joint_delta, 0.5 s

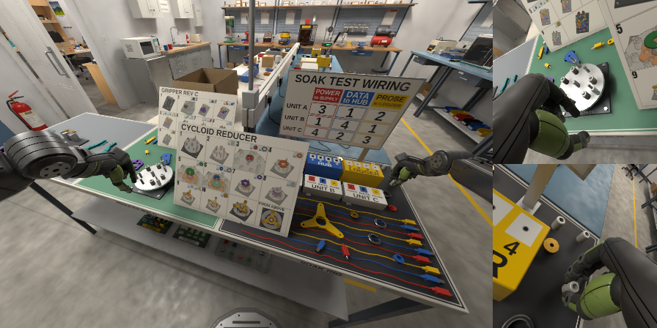R joints 83 66 -97 54 88 -41 12, 563 -606 900, -1 -1 -100, 94 -35 0, 8, tips 16 34 124, 24 56 125, 6 57 126, -9 40 61, -21 40 55. L joints 84 82 -74 126 66 -75 53, 433 344 1032, 1 0 -100, -99 -13 -1, 12, tips 15 -28 125, 15 -66 126, 6 -44 74, -10 -40 66, -21 -39 59. Torso joints 423. Base. Head 0 41. Camera 106 -1 1400, 75 0 -66, 0 -100 0

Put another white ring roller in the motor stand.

R569518499539473434516492t500506498i500497499m501496498r499500498l500500499 L496501497501496505502499t500500500i500500500m500500499r500500500l500500500 T503 B500500500 E501500
